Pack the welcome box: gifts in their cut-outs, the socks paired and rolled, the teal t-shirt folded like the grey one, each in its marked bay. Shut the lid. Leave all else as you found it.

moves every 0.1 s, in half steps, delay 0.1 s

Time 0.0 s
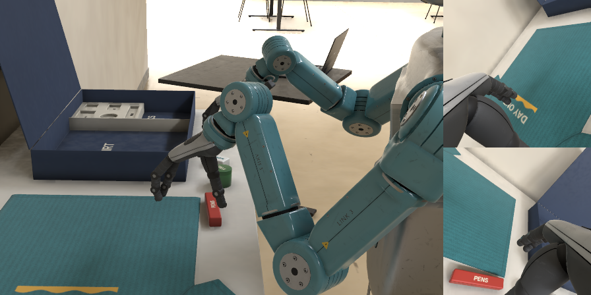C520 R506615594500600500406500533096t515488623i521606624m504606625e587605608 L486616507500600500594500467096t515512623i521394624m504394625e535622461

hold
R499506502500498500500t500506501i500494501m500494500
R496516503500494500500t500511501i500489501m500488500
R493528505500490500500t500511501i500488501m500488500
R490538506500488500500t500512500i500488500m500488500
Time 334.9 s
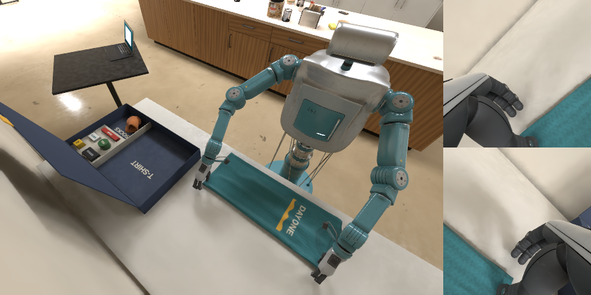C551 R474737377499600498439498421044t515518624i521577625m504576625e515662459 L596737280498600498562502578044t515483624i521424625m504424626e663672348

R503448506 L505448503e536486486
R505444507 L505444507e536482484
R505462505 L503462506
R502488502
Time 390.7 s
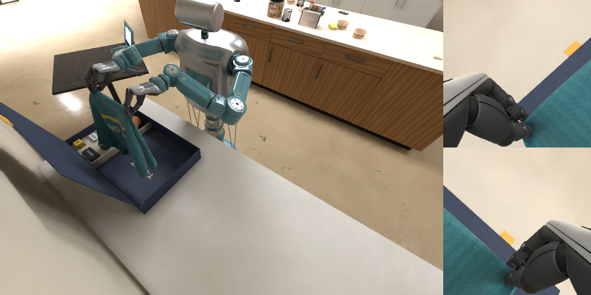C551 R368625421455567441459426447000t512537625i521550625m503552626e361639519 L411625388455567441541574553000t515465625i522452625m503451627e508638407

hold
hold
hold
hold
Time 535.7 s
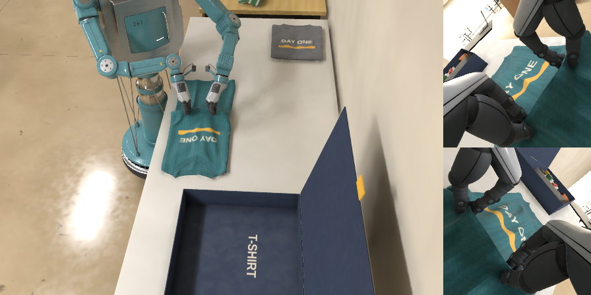C545 R453842648502600496526495404002t517535625i522551626m508551626e372798670 L482842646498600496538504592001t516467625i522451625m508452625e501791740

R500454500 L502454501
R499456502 L500456500e515480500
R499458502498500499500 L501458498
R498462499 L500460500499502502500
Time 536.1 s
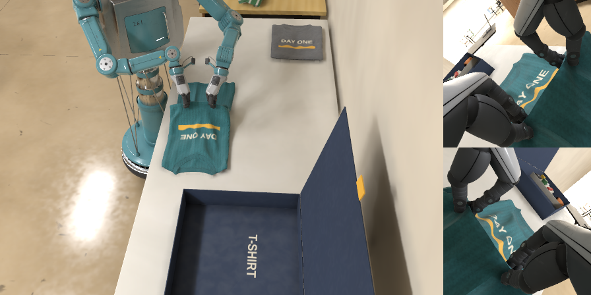C545 R453833648501600494526494404002t517535625i522551626m508551626e372795668 L482834646498600495538506592001t516467625i522451625m508452625e504788741

R500466500 L502466501497502501500
R500472500 L502472501
R500480500 L500482500
L500492500
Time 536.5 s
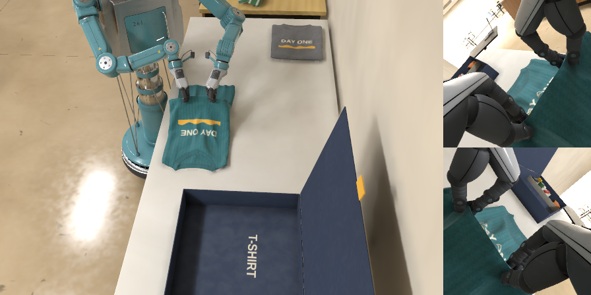C545 R452825648502600494526493404002t517535625i522551626m508551626e373793666 L482825646497600493539507592001t516467625i522451625m508452625e506785741

hold
hold
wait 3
R500498500498500499500 L500498500
R500488500496500498500 L501488498497498501500
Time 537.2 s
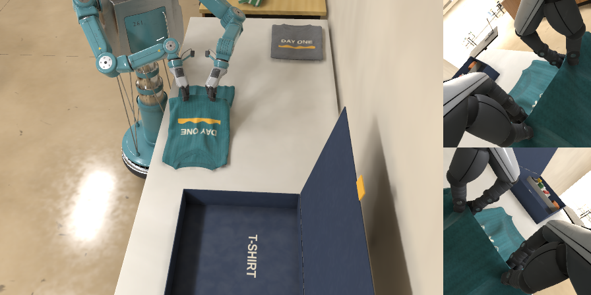C545 R452824648502600494526493404002t517535625i522551626m508551626e373792666 L482824646497600493539507592001t516467625i522451625m508452625e506785741

R499476497494500499500 L501476498495498502500
R498462495490500498500 L501462498491498505500
R499452493488500497500e502480486 L500452496489496506500i496522488
R499448493486498496500e501476483 L498446495487496505500
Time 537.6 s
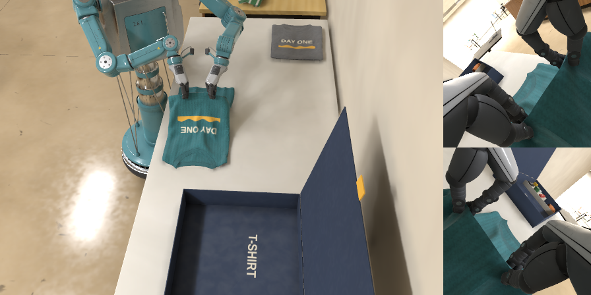C545 R452819647503599489526489404002t517535625i522551626m508551626e374791665 L482819645496599490538511592001t516467625i522451625m508452625e507784742

R499446493486498496500 L500446496485496504500
R499446493486498496500 L500446496485494504500
R499446491486498496500 L499448497487494505500i496523488
R498448490485498496500 L499448497485494504500
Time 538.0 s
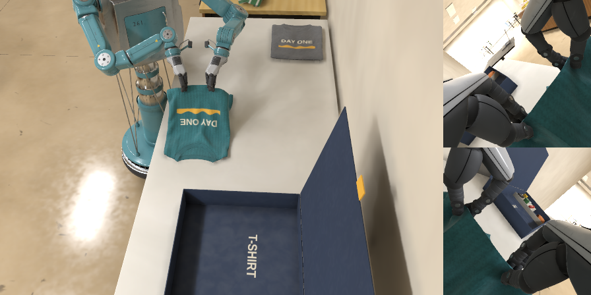C545 R452808645506598479527478406002t517535625i522551626m508551626e374786662 L482808644493598479534522592001t516467625i522450626m508451625e509783744

R498448490485496496500 L500448496485492504500
R498448490485496496500 L497448497485492504500
R496448489485496496500e494474482 L497448497484492506500
R496450489483496495500 L497448497482492506500
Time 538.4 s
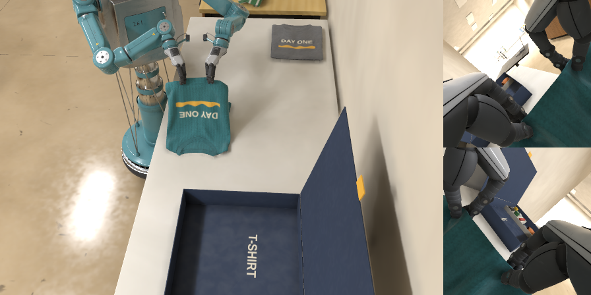C545 R452798643509595470528469409001t517535625i522551626m508551626e374782660 L482798643491595470528531591001t516466625i522450626m508451625e510782745

R498448488483494495500 L500448496483490504500
R498448488485494496500 L500450496485490504500
R495448487487494494500 L497450497485490504500
R496450485487492494500 L495450496486488503500
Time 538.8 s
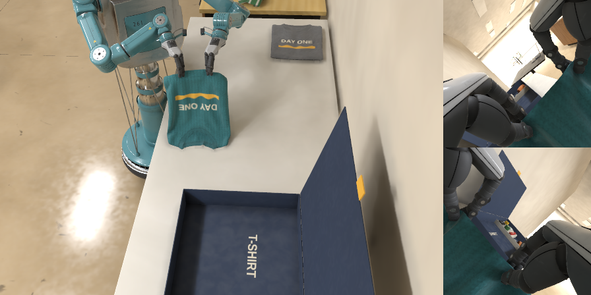C545 R452785640515590458530456416001t517535625i522551626m508552626e372777656 L481785642490590457520544587001t516466625i522450626m508451626e511782746

R498450484487492494500 L495450496486486503500
R496450483487492494500e483474484 L495450496486486503500
R496450483487490494500e480472485 L495450496487486501500
R497450481487490494500e480476487 L496448494487486501500
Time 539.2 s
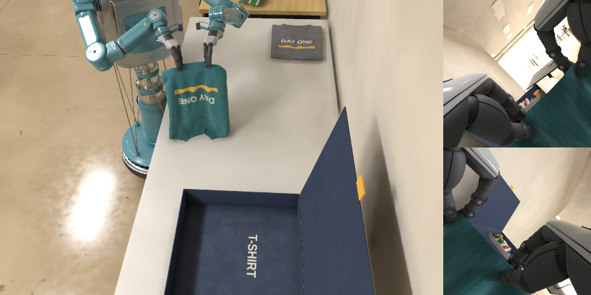C545 R451774636521585451532447422001t517535625i522551626m508552627e369773653 L480774640493585447511553584001t516466625i522450626m508451626e510782745

R497450481487490494500e480480487 L494450493487486501500
R498452480487490494500e480482487 L494452493487486501500
R499452478490488493500e477482488 L495452491487484499500
R497452477492488494500 L495452491489484500500
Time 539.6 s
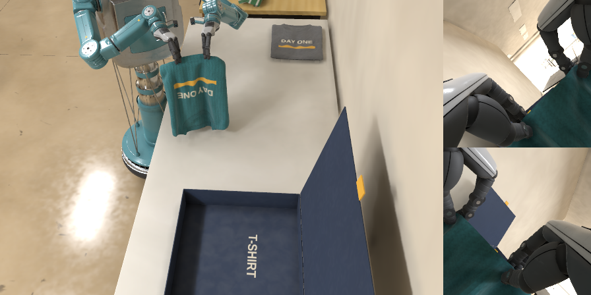C545 R451764632528579445536439430001t517535625i522552626m508552627e365768651 L480764639498579439502561579001t515466625i522449626m508451626e508782741

R498454475492486494500 L493454491489484500500
R500454474492486494500 L494454489489484500500
R501454472492486494500 L495456487490484498500e485482470
R499454471492486494500 L495454487490484498500
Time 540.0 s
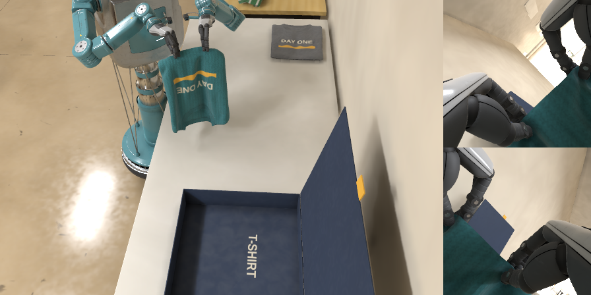C545 R451753627536574444540433437001t517535625i522552626m508552627e360765648 L479753636506574433493567574001t515466625i522449626m508450626e505780735

R499456471492486494500 L494456489490484498500
R499460476492486494500 L494460489492484499500
R499466478493488495500 L496466489492486499500
R501472483495492496500 L497474492494490499500
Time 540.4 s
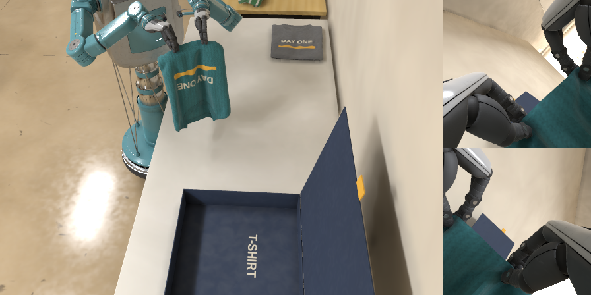C545 R451745621544570444543429445001t517536625i522552626m508552627e355762647 L478745634514570430487572568001t515465625i522449626m508450626e501776728

R500480489497494497500e488488497 L498480495496494498500
R500490496 L501490498498496499500
R499498497498498499500
R500500500
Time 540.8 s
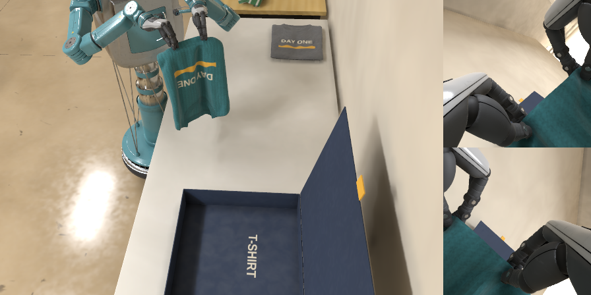C545 R451739618549567444544426449001t518536625i522552626m508552627e352759646 L478739632519567428483574565001t515465625i522449626m508450626e499774725

hold
hold
hold
hold
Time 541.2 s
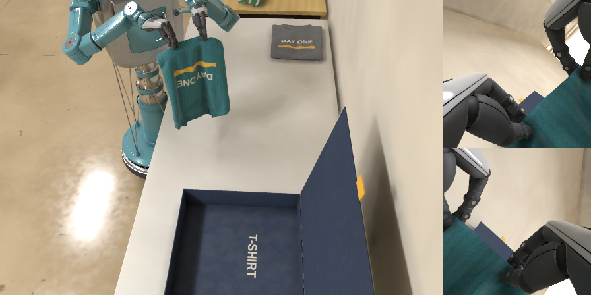C545 R451739618549567444544425450001t518536625i522552626m508552627e352759646 L478740632520567428482574564001t515465625i522449626m508450626e499774725

hold
hold
hold
hold
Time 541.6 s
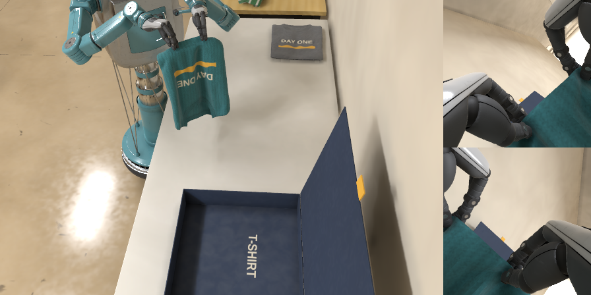C545 R451739618549567444544425450001t518536625i522552626m508552627e352760646 L478740632520567428482574564001t515465625i522449626m508450626e499774725

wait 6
R500500500498498504500 L498498499502502496500
R502500501494496508500 L498498499504504491500
R502500501490494513500 L500500500506506485500
R500498500488492517500 L500500500506508481500
R500498500488492517500 L497500501506510481500
